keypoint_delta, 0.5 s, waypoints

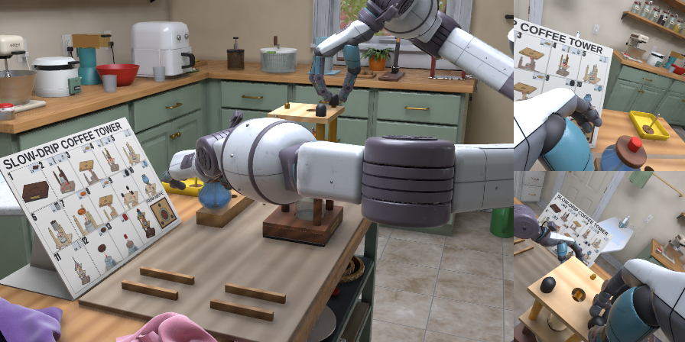R 180 220 1322, 0 100 1, -98 0 22, 13, tips 22 40 153, 34 74 155, 8 74 154. L -124 421 1275, 22 65 73, 96 -1 -28, 94, tips 21 0 153, 33 -115 154, 9 -115 154. Base. Camera 559, 0 30 96, 100 0 0

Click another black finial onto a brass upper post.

R500506500487499503513499497t501515495i498491497m500495498 L500500500t500500500i500500500m500500500 B500500500
